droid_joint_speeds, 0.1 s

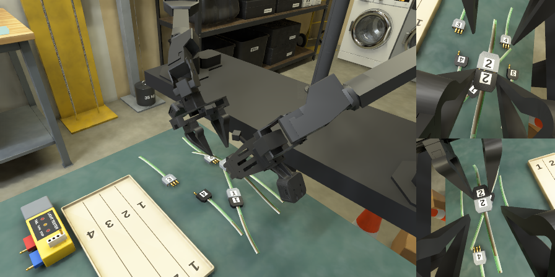R joints 49 39 68 34 45 124, 407 54 114, 3 64 -77, 100 -5 -1, 48. L joints 34 23 98 41 48 96, 406 115 89, -4 -56 -83, -100 6 1, 31. Camera 790 403 518, -57 -57 -59, -71 70 2

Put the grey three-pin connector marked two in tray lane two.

[0.08, 0.27, -0.24, 0.01, -0.07, 0.02, 0.27, 0.00, 0.00, 0.00, 0.00, 0.00, 0.00, 0.68]
